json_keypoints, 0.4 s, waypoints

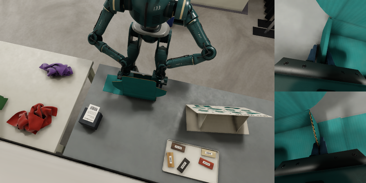R 480 -66 21, 46 4 -89, 7 -100 -1, 3. L 456 178 30, 50 2 -87, 6 -100 1, 24. Base. Camera 1060 205 1289, -40 -12 -91, -26 96 -1
{"right": {"points": [425.4, -70.2, 127.2, 479.4, -54.3, 20.6, 481.0, -76.8, 20.4]}, "left": {"points": [396.0, 174.5, 134.4, 457.0, 155.6, 30.4, 454.1, 199.4, 30.1]}, "base": [0.0, 0.0, 0.000]}

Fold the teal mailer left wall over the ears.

{"right": {"points": [424.3, -73.7, 118.1, 479.6, -59.2, 12.2, 480.8, -79.2, 12.0]}, "left": {"points": [396.3, 174.3, 133.2, 456.7, 167.5, 29.2, 455.4, 187.5, 29.1]}, "base": [0.5, 0.4, 0.000]}
